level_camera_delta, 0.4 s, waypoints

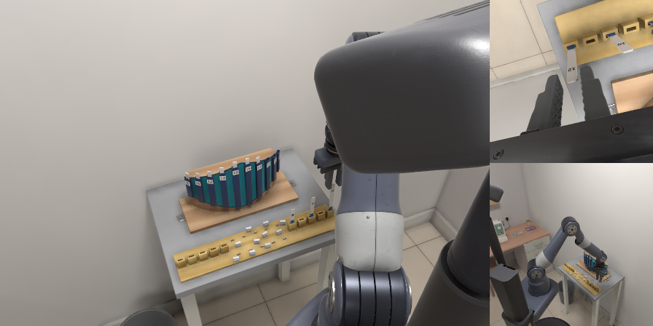R 205 837 803, 0 100 0, -94 0 -35, 21. Base. Camera 976, -3 68 73, 100 4 0

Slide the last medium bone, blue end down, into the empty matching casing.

R499500500500500500479 B500500500
